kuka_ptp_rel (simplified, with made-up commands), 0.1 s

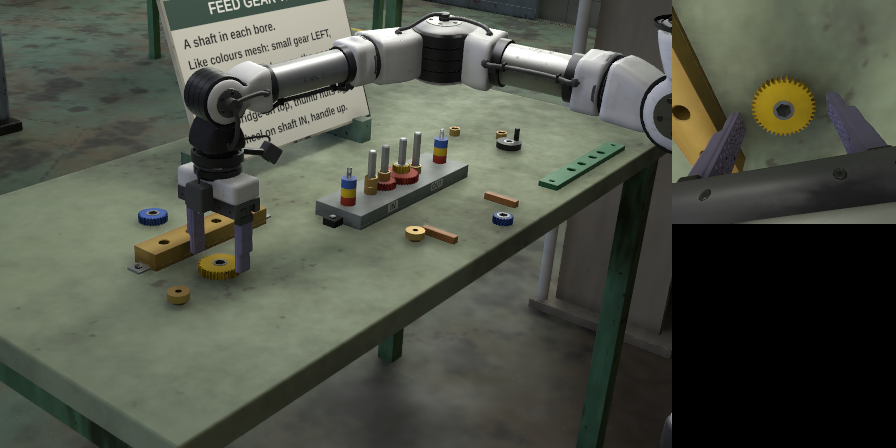R joints -1 93 -96 76 -85 85 -14, 714 381 848, -1 0 -100, -100 -1 1, 78. Torso joints 602. Base. Camera -115 1162 1411, 57 -71 -41, -77 -64 4

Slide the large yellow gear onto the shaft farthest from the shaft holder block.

PTP_REL {A1 -0.09, A2 -0.17, A3 -0.10, A4 -0.14, A5 -0.05, A6 -0.10, A7 -0.05}
GRIP(37.9)
